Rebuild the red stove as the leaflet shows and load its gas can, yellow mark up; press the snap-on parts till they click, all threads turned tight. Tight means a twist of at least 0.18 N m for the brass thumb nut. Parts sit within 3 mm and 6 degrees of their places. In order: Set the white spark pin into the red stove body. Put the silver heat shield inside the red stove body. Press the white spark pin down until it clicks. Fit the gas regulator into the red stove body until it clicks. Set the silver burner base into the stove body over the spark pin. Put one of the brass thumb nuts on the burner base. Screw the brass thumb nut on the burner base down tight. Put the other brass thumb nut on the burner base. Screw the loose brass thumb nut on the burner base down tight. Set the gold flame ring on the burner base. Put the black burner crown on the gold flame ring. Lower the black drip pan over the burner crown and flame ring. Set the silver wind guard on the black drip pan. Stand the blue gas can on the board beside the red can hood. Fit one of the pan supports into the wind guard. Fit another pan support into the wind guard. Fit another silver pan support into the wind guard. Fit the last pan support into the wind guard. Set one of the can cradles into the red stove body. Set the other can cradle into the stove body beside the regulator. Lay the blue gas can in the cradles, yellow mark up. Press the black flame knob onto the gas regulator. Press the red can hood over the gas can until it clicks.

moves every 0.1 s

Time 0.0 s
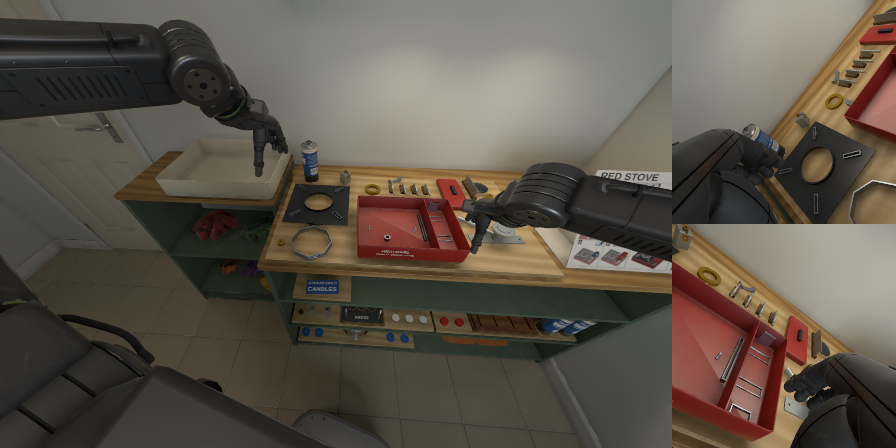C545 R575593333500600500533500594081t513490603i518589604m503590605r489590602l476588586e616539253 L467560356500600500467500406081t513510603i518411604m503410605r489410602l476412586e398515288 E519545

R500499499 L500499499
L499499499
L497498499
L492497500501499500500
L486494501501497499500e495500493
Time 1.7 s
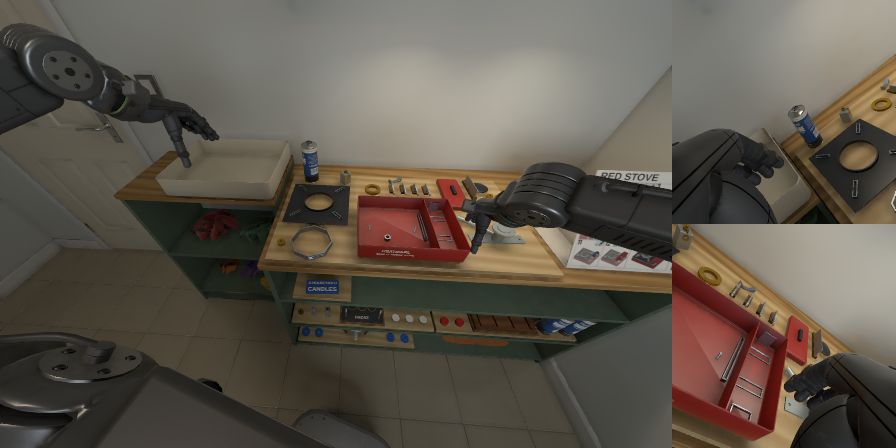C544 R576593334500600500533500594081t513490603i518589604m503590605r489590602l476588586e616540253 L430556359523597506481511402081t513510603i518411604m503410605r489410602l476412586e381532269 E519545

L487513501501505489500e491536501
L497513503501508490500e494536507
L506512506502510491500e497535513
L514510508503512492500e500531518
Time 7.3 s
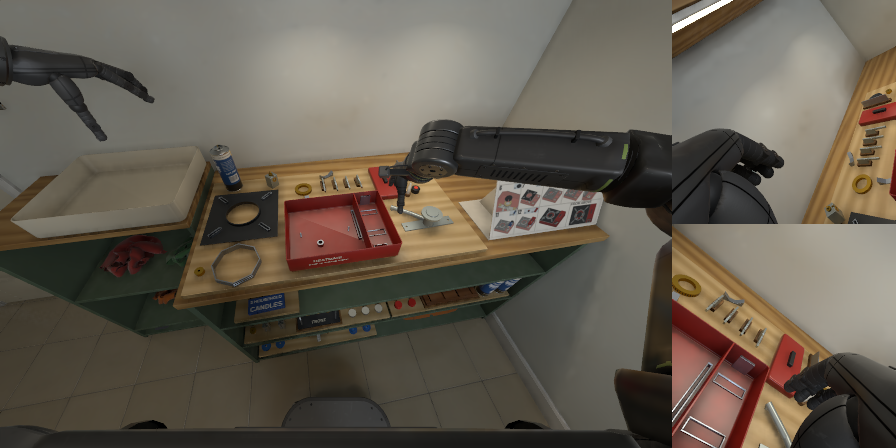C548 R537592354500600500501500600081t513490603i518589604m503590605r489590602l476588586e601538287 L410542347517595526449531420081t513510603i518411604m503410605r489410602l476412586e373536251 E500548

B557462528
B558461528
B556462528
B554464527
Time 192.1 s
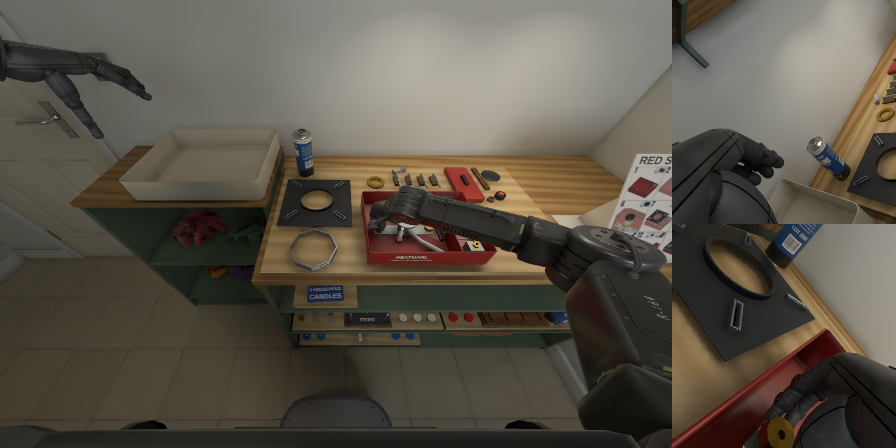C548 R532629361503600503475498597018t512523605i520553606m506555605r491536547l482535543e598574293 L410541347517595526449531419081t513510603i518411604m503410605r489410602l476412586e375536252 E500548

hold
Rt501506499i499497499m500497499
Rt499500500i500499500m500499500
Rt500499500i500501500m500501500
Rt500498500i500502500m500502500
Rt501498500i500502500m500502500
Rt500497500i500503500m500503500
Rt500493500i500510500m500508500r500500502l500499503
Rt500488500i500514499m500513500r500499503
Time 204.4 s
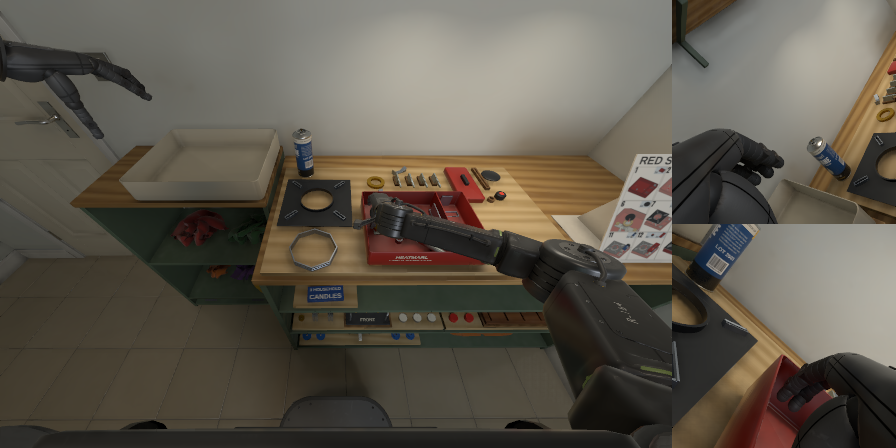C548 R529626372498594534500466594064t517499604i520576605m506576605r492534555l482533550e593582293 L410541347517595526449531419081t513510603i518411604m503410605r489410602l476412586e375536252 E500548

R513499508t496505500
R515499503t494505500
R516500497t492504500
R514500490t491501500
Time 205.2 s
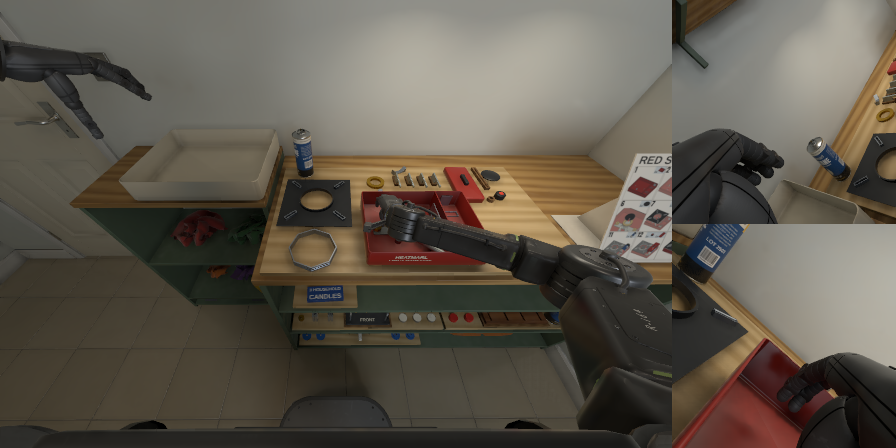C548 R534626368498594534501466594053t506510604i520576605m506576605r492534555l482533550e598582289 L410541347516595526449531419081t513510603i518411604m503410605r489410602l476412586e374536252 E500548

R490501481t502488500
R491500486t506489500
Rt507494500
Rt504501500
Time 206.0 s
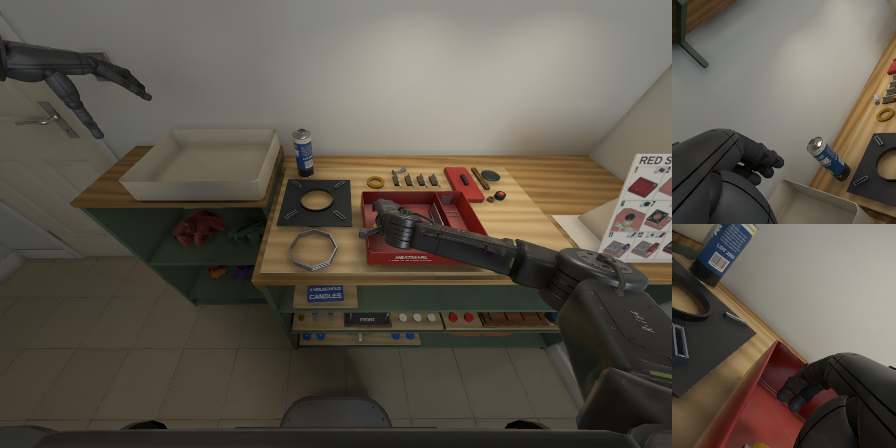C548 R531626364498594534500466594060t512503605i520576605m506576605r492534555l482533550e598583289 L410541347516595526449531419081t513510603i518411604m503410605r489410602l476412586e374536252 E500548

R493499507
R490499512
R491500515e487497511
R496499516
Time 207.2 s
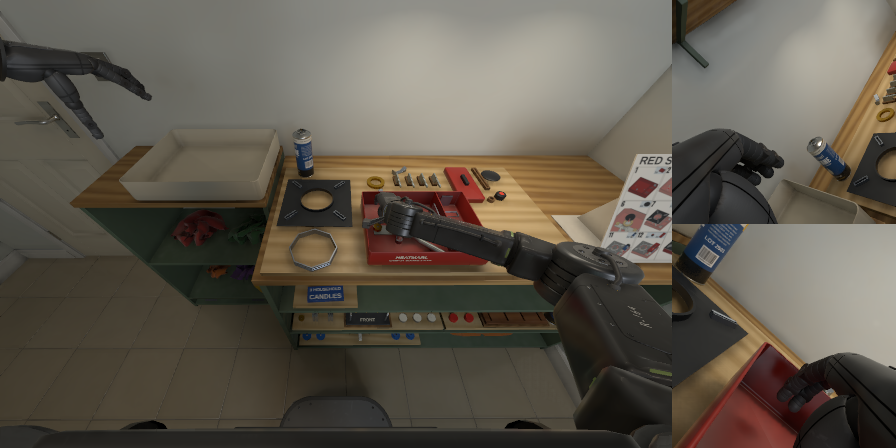C548 R534626371498594534501466594051t512512604i520576605m506576605r492534555l482533550e596581290 L410541347517595526449531419081t513510603i518411604m503410605r489410602l476412586e375536252 E500548

R502500482t497492500
R496500481t499488500
R490501480t501485500
R488501482t504482500
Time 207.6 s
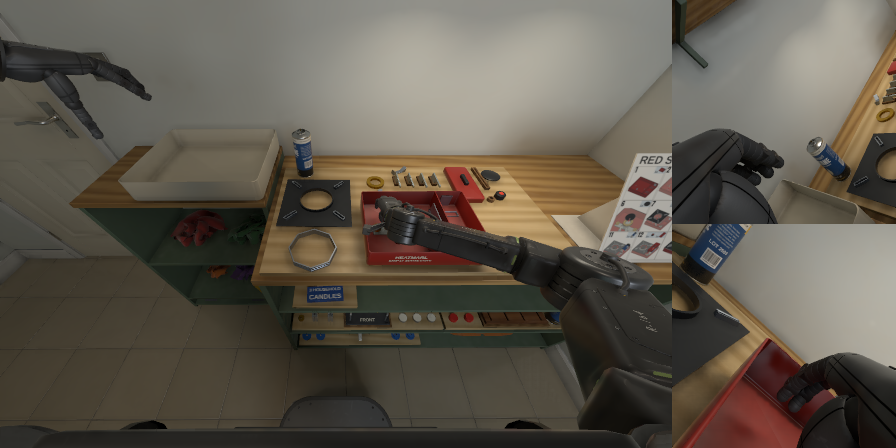C548 R533626366499594535500465594046t503517604i520576605m506576605r492534555l482533550e598582288 L410541347516595526449530419081t513510603i518411604m503410605r489410602l476412586e374536251 E500548

Rt508477499
Rt512476499
Rt507494499
Rt502505501
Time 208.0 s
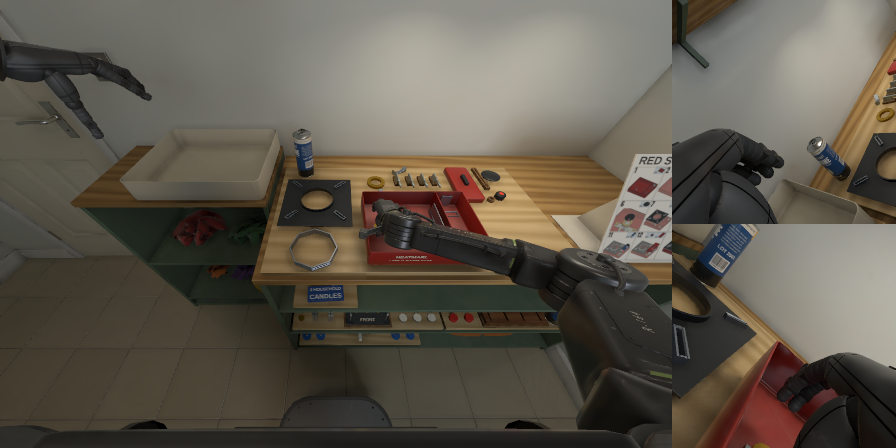C548 R532626364499594534500466594069t514494603i520576605m506576605r492534555l482533550e598583289 L410541347517595526449531419081t513510603i518411604m503410605r489410602l476412586e375536252 E500548

Rt499509501
hold
hold
R501500498498493499500t500505500i500494500m500494500
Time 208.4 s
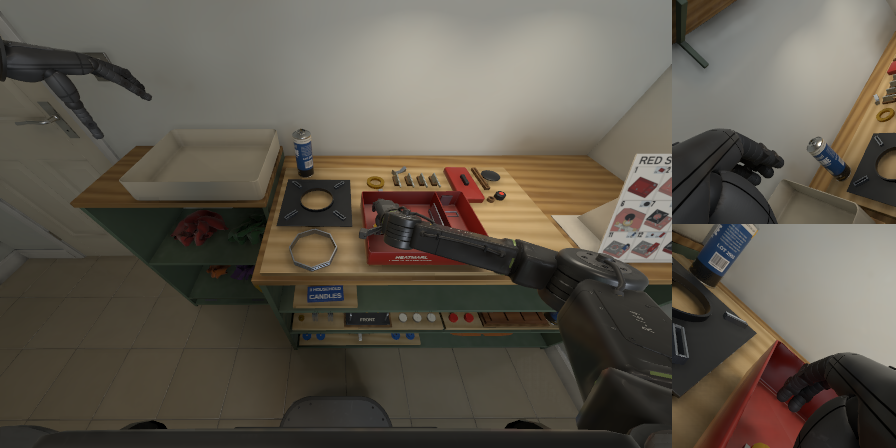C548 R531626364498594534500466594060t513503604i520575605m506576605r492534555l482533550e598583289 L410541347516595526449531419081t513510603i518411604m503410605r489410602l476412586e374536252 E500548

R501501498495487497500t500510500i500488500m500489500e507488500
R502502497493481495500t500513500i500488500m500488500
R502502497492479494500t500505500i500499500m500499500
R502503497491478494500t500508500i500501500m500501500r500500498l500500498
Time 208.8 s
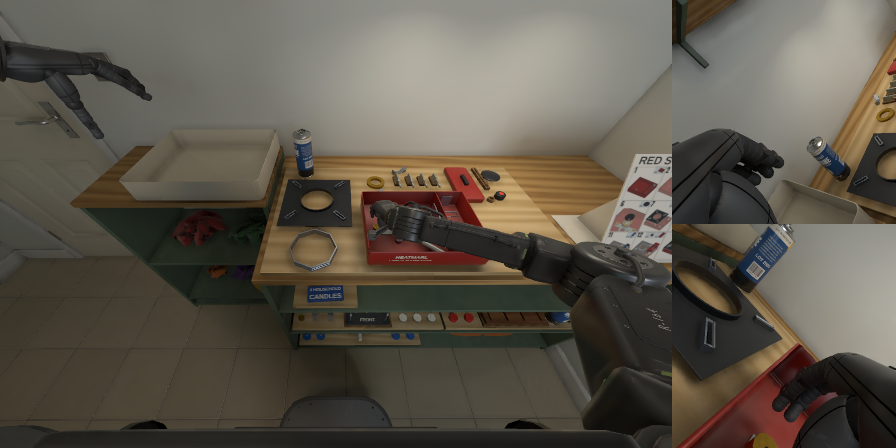C548 R531627363498596527481473594042t514510605i520565605m506565605r492534555l482533550e600579289 L410541347517595526449531419081t513510603i518411604m503410605r489410602l476412586e375536252 E500548

R501503498491478495500t500510499i499500500m499500499l501500498
R501503498491478495500t500509499r500500497
R501502497491478495500t500511498i500493499m500493499l501501498e499478508
R501502497491477494500t499511498i500493499m500494499r500500498l501500498
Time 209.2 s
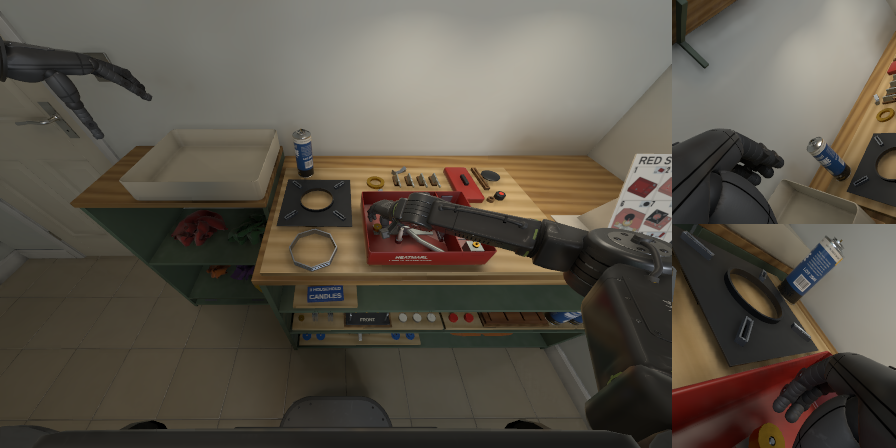C548 R532629362499599514453487587032t514518604i519563605m505563604r492534552l483533547e602572290 L410541347516595526449531419081t513510603i518411604m503410605r489410602l476412586e374536252 E500548

R500502497491478494500i500494499m500494499r500500498l500500498
R500502498492479495500t499509499i500495500m500495500r500500498l500500498
R500502499493481495500t498494501i501503501m500502501r500500504l500500504
R501501499495486497500t497493502
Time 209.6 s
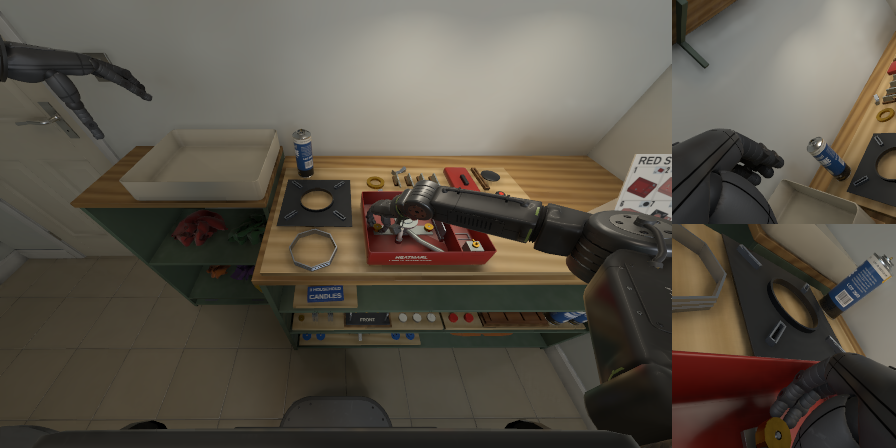C548 R532630361503600505432498574027t514520604i520559605m505560604r492534553l482533547e600566293 L410541347516595526449531419081t513510603i518411604m503410605r489410602l476412586e374536252 E500548

R500501499t497491501m500504501r500501503
Rt499497500i500502500r500500501
hold
Rt500502500
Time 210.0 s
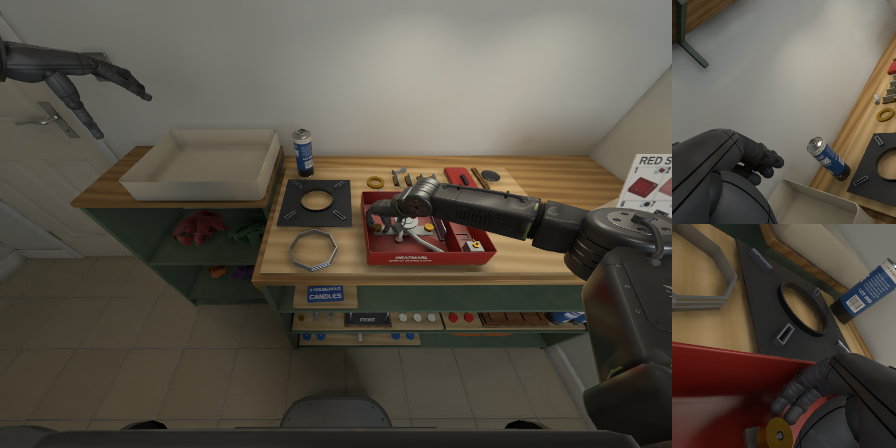C548 R532630361503600504429500571035t512515604i520562605m505562605r492534555l482533550e599566293 L410541347516595526449531419081t513510603i518411604m503410605r489410602l476412586e374537252 E500548

hold
Rt500506500i500495500m500495500
R501499499
Rt500506500i500495500m500495500
Rt500505500i500495500m500495500
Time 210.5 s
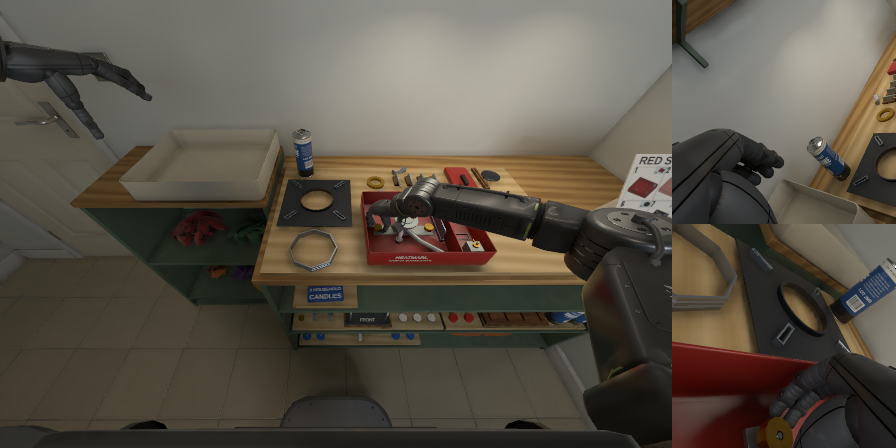C548 R532630361503600504429500571025t512520605i520558605m505558605r492534555l482533550e599566293 L410541347517595526449531419081t513510603i518411604m503410605r489410602l476412586e374536252 E500548

Rt501500500i500495500m500495500
Rt500499500i500495500m500495500
Ri500495500m500499500
Rt500508498i499497499m500497498
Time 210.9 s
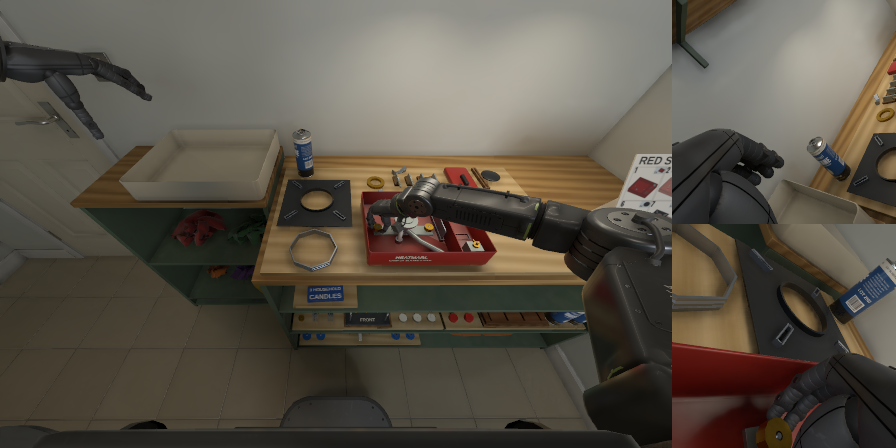C548 R532630361503600504429500571022t513519605i520553606m505554606r492534555l482533550e599566293 L410541347517595526449531419081t513510603i518411604m503410605r489410602l476412586e375536252 E500548

Rt502520494i498493497m500493496r500500498l500500498
Rt503528490i498489495m500489494
Rt502521493i499490496m500491496r500500497
Rt501520494i499490497l501500498
Rr500500498
Rr500500498l501500498
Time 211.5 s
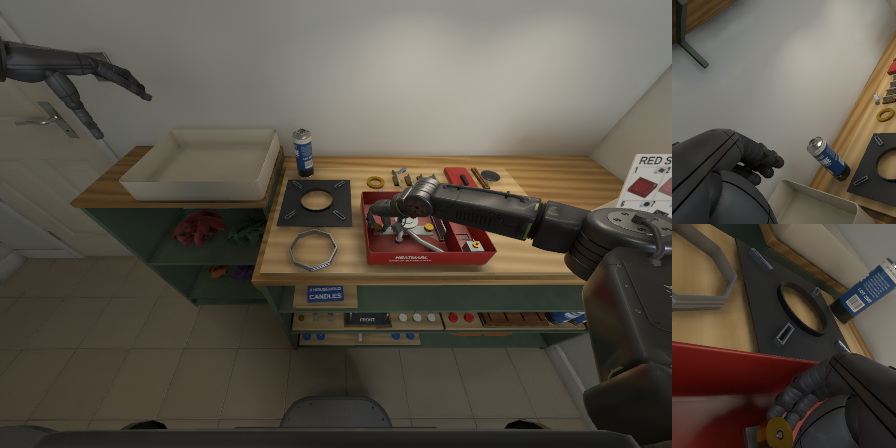C548 R532630361503600504430500571018t514523604i520553605m506553604r492534552l483533547e599566293 L410541347517595526449531419081t513510603i518411604m503410605r489410602l476412586e374536252 E500548

R501499498500504500500
R501499499500512500500r500500498l500500498
R500499499500518500500
R500499499500522500500r500500498l500500498e496500503
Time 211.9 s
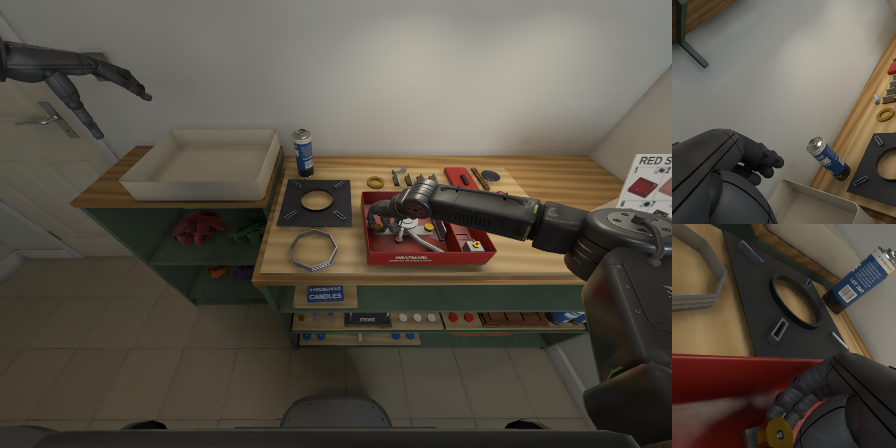C548 R532630361504600503438500578018t512523604i520552605m506554605r492533550l483533545e599566293 L410541347517595526449531419081t513510603i518411604m503410605r489410602l476412586e374536252 E500548

R501499499500523500500
R501499499500523500500
R501499499500523500500
R502499500501523500500t507522492m498487495r499501499l500501499
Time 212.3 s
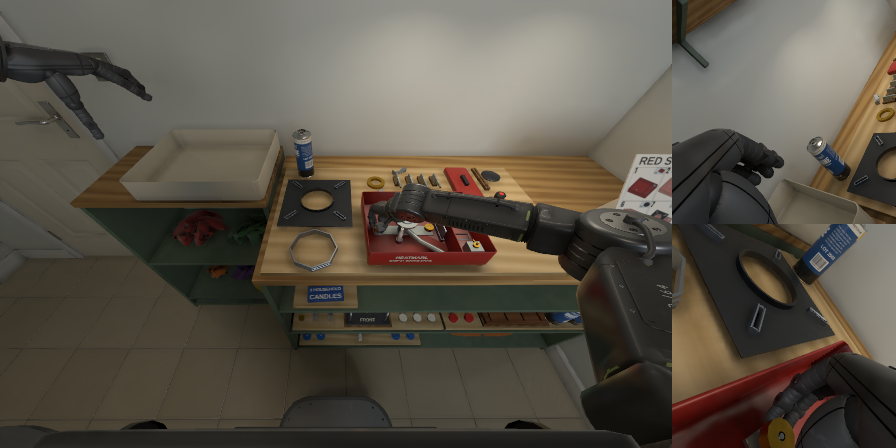C548 R532630361505600502461500592017t508524604i520551605m506555605r492533549l482533544e598567294 L410541347517595526449531419081t513510603i518411604m503410605r489410602l476412586e375537252 E500548

R502499500501524500500t509525491i498490496m498485494
R502499499500524500500t510528488i497489495m498484493
R502499499500524500500t510527489r500501499l500501499
R502499499500523500500t511527489
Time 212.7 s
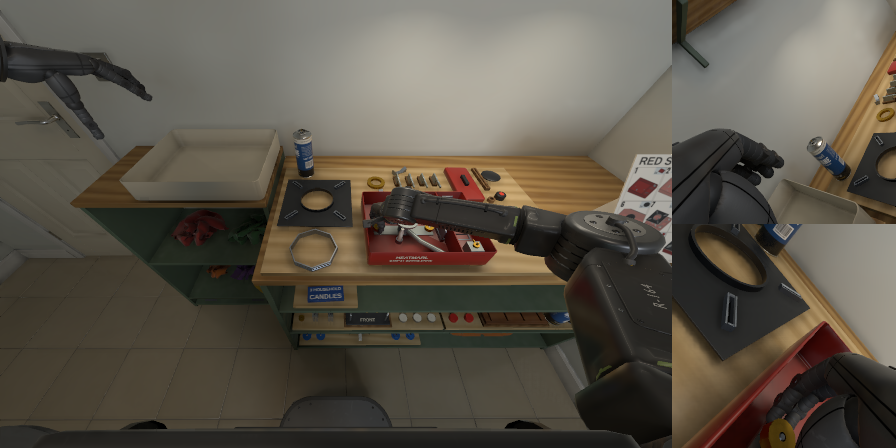C548 R531630361505600501484500599016t508524604i520551604m505555605r491534548l482534543e595569296 L410541347517595526449531419081t513510603i518411604m503410605r489410602l476412586e375536252 E500548

R503499499500524499500i498489496r500501499e485502509
R503499499500524499500
R503499499500524500500e484493511
R502499499500524500500e482490512
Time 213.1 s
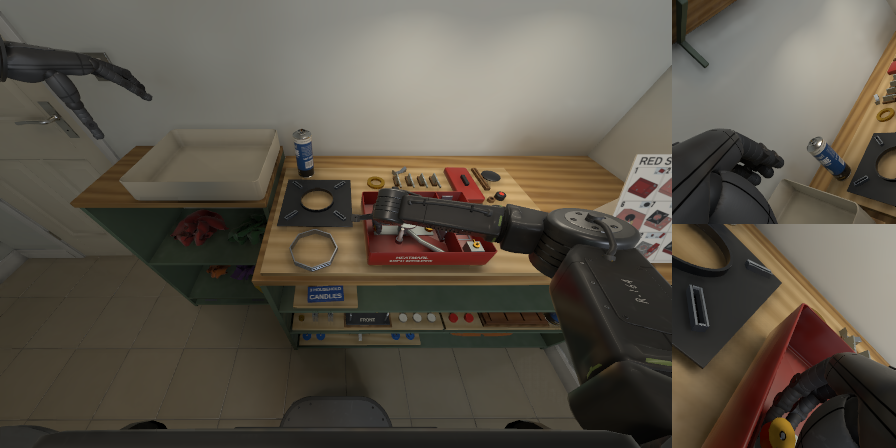C548 R532630361505600500514500599015t508525604i521551604m504555605r492535547l482535543e590570299 L410541347517595526449531419081t513510603i518411604m503410605r489410602l476412586e375536252 E500548

R503499499500519500500t513527489r500501500
R503499499500512499500
hold
Rt515527488
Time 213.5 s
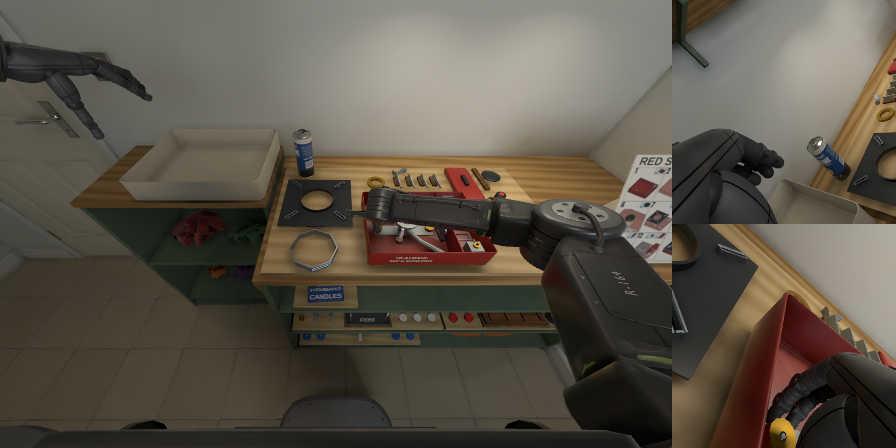C548 R532630361505600499530499595015t507525604i521550604m504555605r492536547l482535543e587568301 L410541347517595526449531419081t513510603i518411604m503410605r489410602l476412586e375537251 E500548

hold
R503499499499501500500
Re498496502
Rt516527488i497488495m500483492
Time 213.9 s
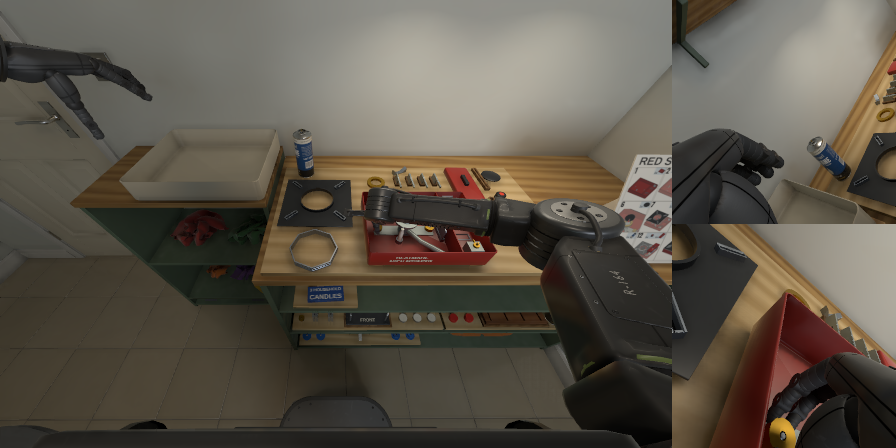C548 R531630361505600499530500595015t508525604i521550604m504555605r492536547l482535543e587568301 L410541347517595526449531419081t513510603i518411604m503410605r489410602l476412586e375536252 E500548

hold
hold
Rt512521492i497491497m500487495
Rt504507498i498497499m500496498
Rt499500500i500501500m500501500
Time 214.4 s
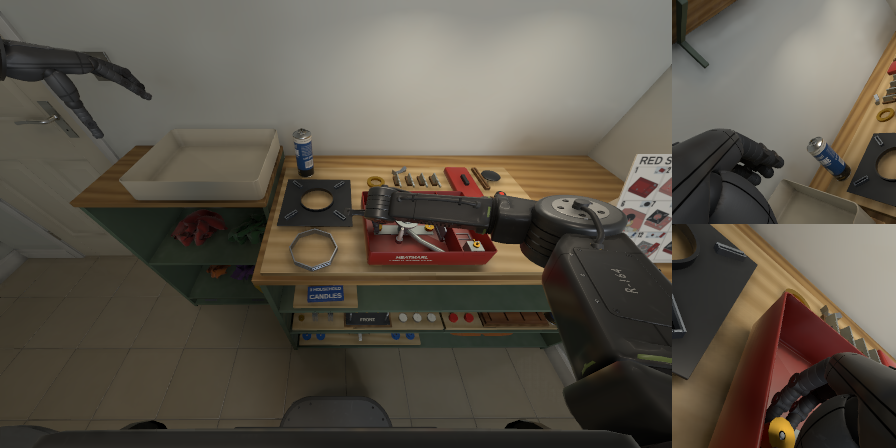C548 R532630361505600499531500595017t509524604i522551605m504555605r492536547l482535543e587567301 L410541347517595526449531419081t513510603i518411604m503410605r489410602l476412586e375536252 E500548

Rt499499500i500501500m500501500
Rt500499500i500502500m500502500
Rt501498500i500502500m500502500
Rt501495500i500506500m500506500r500499501l500500501
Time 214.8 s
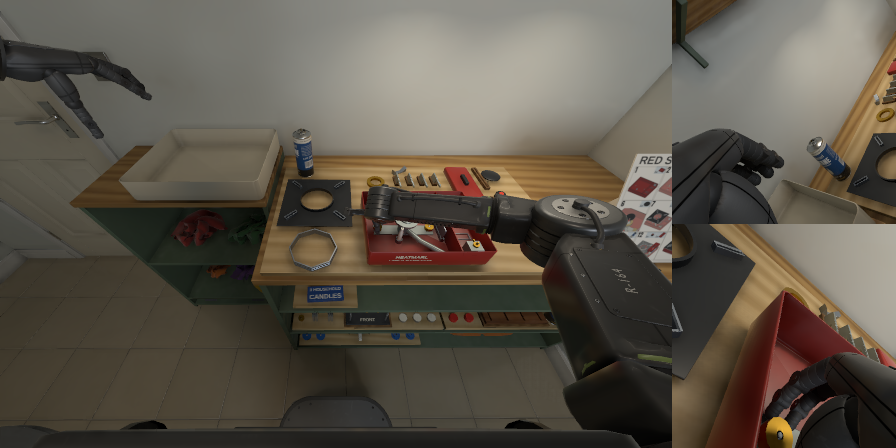C548 R532629361505600498531500595022t509521604i522554605m504558605r492536547l482535543e586566301 L410541347516595526449531419081t513510603i518411604m503410605r489410602l476412586e375536252 E500548

Rt503492500i499510500m501506500r500498503
Rt503495500i498509500m501504500r500498505l500499503
Ri498505500l501497504
Rt502500500l501498505
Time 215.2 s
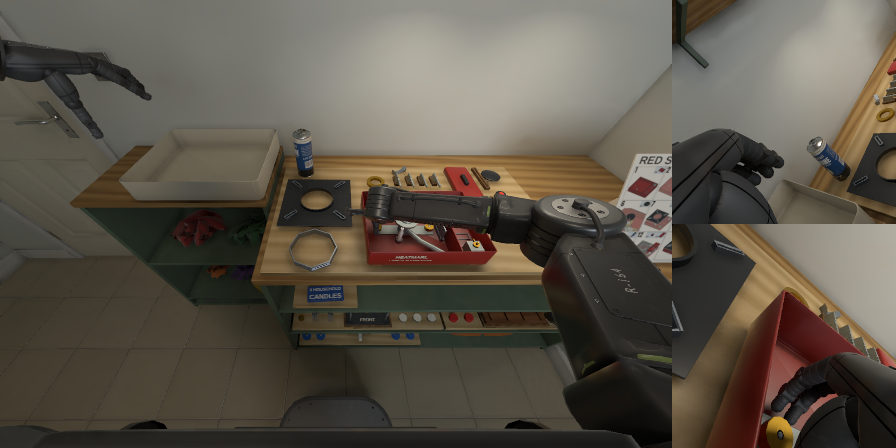C548 R532630361505600498531500595035t511515604i521563605m505562605r492534552l482533546e586566301 L410541347517595526449531419081t513510603i518411604m503410605r489410602l476412586e375536252 E500548

Rr500500502l500500503
Rr500500502l500500502
Rl500500502
Rr500500502
hold
Rr500500502
R501499499500492500500r500500501e505495498
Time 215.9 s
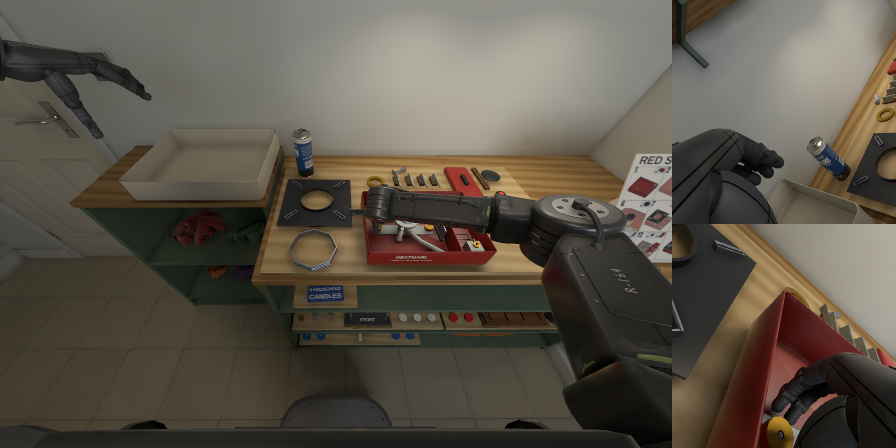C548 R532630361505600498531500595035t512516604i520563605m505562605r492534555l482533550e586566301 L410541347517595526449531419081t513510603i518411604m503410605r489410602l476412586e375536252 E500548

R501499498500478500500
R502499498500464500500e523489489
R502500498500457501500
R502499499500454501500
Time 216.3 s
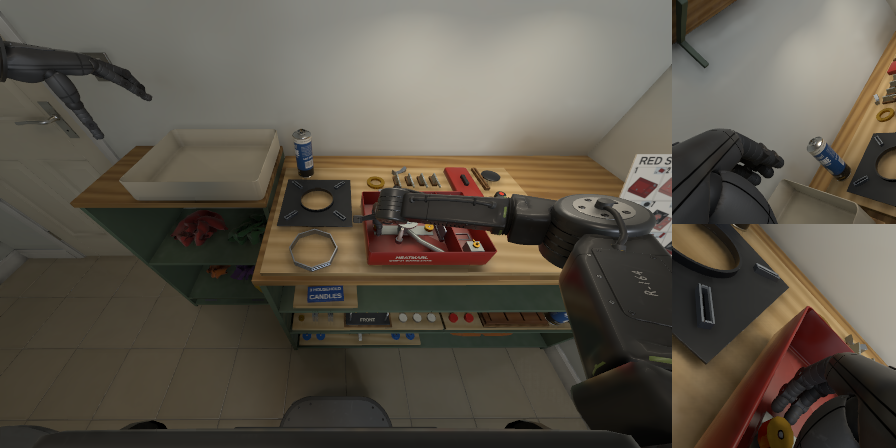C548 R532630361506600500498500600035t512516604i520563605m505562605r492534555l482533550e592564299 L410541347517595526449531419081t513510603i518411604m503410605r489410602l476412586e375536252 E500548

R501499498500454501500e519489489
R501499499500453501500
R501499499500453501500
R501498500501462501500
